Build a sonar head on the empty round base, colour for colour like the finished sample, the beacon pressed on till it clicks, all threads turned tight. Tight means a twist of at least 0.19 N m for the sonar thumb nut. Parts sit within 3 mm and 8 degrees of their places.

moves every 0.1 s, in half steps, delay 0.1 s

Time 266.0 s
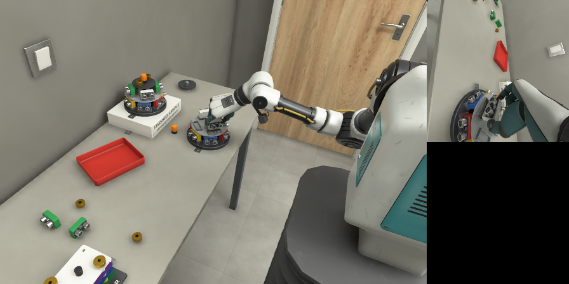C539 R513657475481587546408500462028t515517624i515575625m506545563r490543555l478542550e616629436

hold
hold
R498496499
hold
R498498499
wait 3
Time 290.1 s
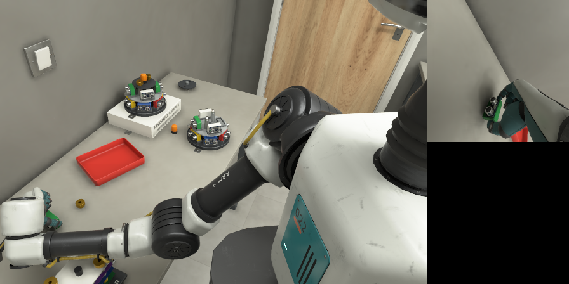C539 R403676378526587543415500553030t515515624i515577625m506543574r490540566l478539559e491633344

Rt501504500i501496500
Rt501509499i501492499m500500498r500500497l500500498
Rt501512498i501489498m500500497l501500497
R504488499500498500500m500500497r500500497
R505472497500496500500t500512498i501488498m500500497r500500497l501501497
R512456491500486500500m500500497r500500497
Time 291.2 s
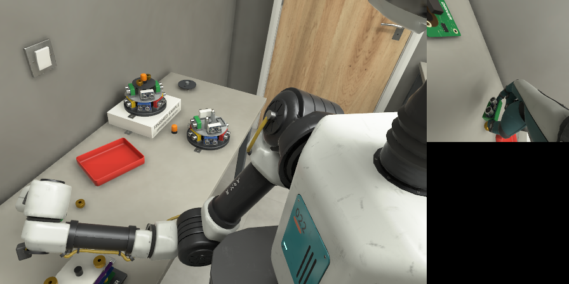C539 R411662373508587549401500517027t515517624i515575625m506543566r490540559l479540553e504641345

R555450462500426500500
R555454462500424500500t501512499m500501498r499501499l500501499
R553458464500424500500
R554462466500424498500
R553466464500424498500m500501500r500501499
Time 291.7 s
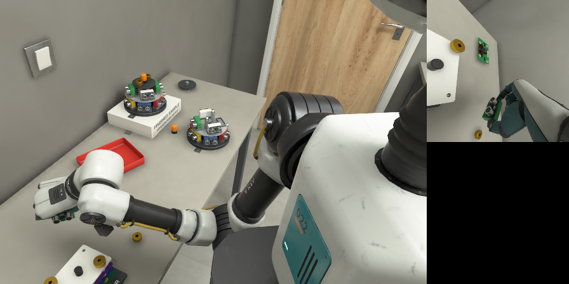C539 R423650363475586544412499452028t515517624i515575625m506544563r490541557l478542551e522646355

R553468464500422498500
R551472465500424500500
R550476467498426499500
R546482468497432497500
R540486472497440497500
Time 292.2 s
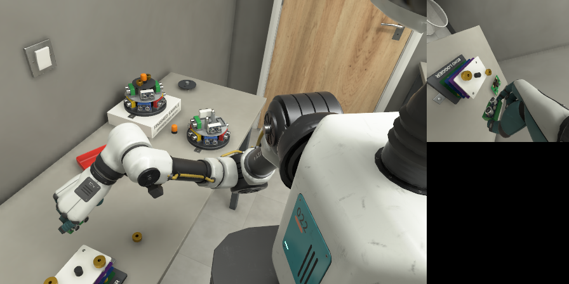C539 R436643354453586520461500408028t515517624i515575625m506545563r490542556l478542551e531636390

R531490476498450499500
R522494480500462498500
R513496486500474498500
R504496493498488500500
R500498498498496500500
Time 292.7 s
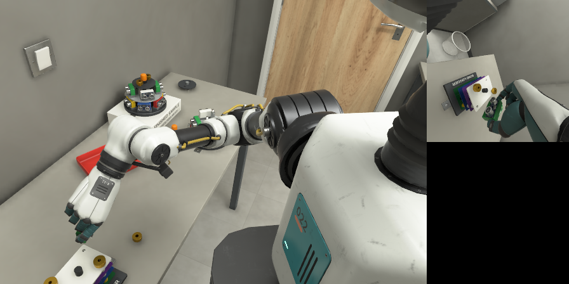C539 R443642349450587502496500400028t515517624i515575625m506545563r490542556l478542551e531615413

hold
hold
hold
hold
R497498497
R495500495
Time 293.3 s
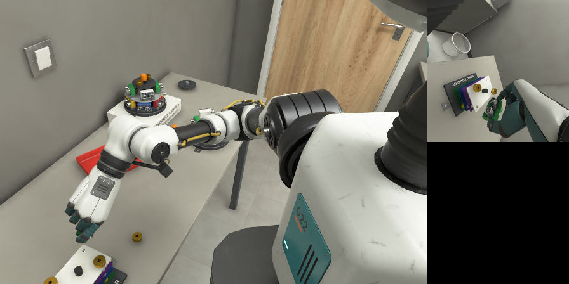C539 R443642349450587501497499400028t515517624i515575625m506545563r490542556l478542551e531612415

hold
hold
hold
hold
B499497499
B498494498
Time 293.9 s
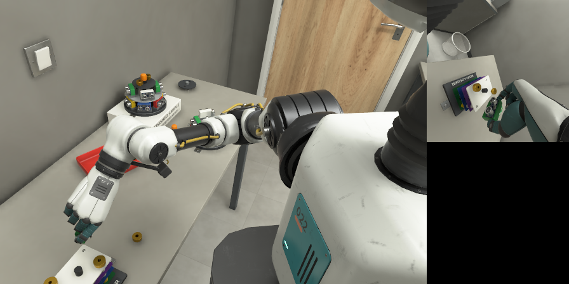C539 R442642349450586501497499400028t515517624i515575625m506545563r490542556l478542551e531614413

B496491497
B495488497
B494485496
B492482494
B491479493
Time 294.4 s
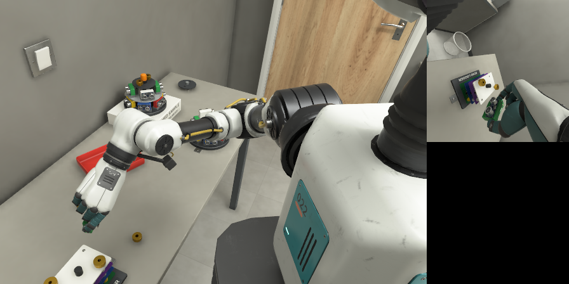C539 R444642357450587502496499400028t515517624i515575625m506545563r490542556l478542551e533614419

B490476493
B489473492
B488471491
B487468490
B486466490
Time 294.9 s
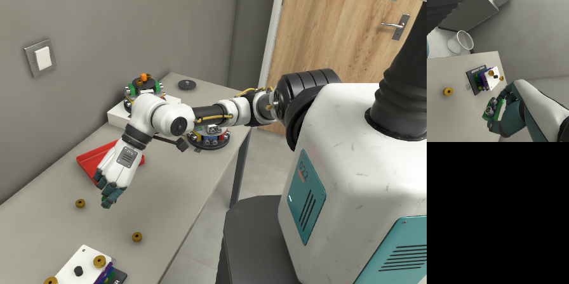C539 R450642375450587503492499400028t515517624i515575625m506545563r490542556l478542551e540614434

B485465489
B484463489
B484461488
B484460488
B483459487
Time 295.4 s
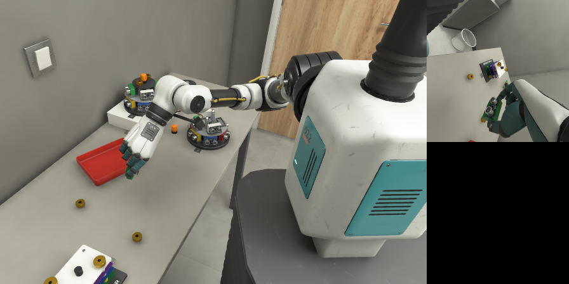C539 R458642400450586505488499401028t515517624i515575625m506545563r490542556l478542551e551614454

B482458487
B482457487
R501496498 B482457487
B482456487
B481456487
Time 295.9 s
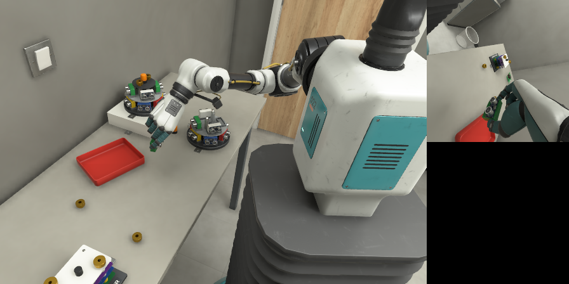C539 R469642429450587508483499401028t515517624i515575625m506545563r490542556l478542551e564614478

B482457487
B482457487
B483459487
B482459487
B483460488
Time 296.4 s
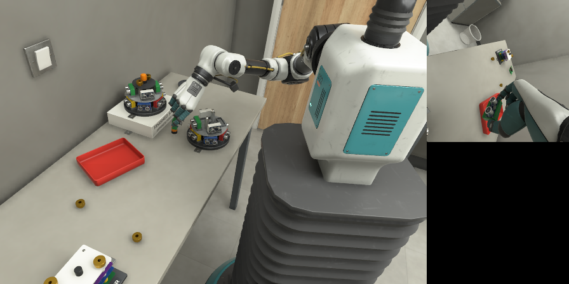C539 R482642457451587510479499402028t515517624i515575625m506545563r490542556l478542551e580614502

B484461488
B485463488
B485465489
B486467490
B487470491
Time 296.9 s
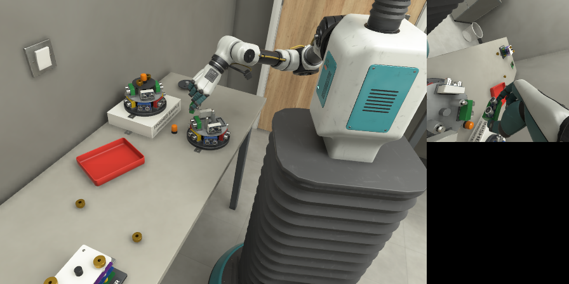C539 R495642482451587512474499403028t515517624i515575625m506545563r490542556l478542551e594614522

B489472492
B490474492
B491477493
B491480494
B492483495
